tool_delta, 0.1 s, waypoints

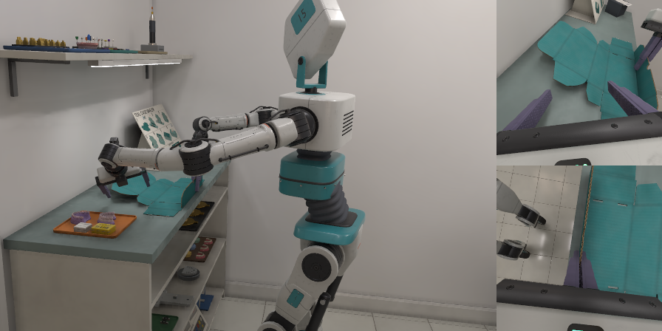R -187 526 1738, -5 94 -34, -99 -1 13, 3. L -404 478 1549, -1 63 78, 93 -27 23, 128. Base. Camera 547, 1 24 97, 100 -4 0

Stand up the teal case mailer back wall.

R498499506500500500497 L494483522501506494500 B500500500
